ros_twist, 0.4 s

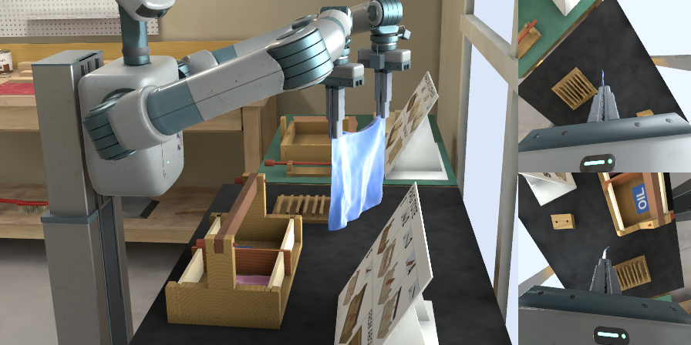R 519 31 1108, 0 0 -100, -86 50 0, 2. L 632 230 1108, 0 -1 -100, 87 -50 0, 2. Base. Camera 597 -1639 1559, -15 94 -31, 99 15 -3

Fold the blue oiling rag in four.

right_twist: {linear: {x: 0.006, y: -0.003, z: -0.014}, angular: {x: 0.00, y: 0.00, z: 0.00}}
right_gripper: {position: 0.000}
left_twist: {linear: {x: 0.006, y: -0.004, z: -0.013}, angular: {x: 0.00, y: 0.00, z: 0.00}}
left_gripper: {position: 0.000}
cmd_vel: {linear: {x: 0.000, y: 0.000}, angular: {z: 0.000}}
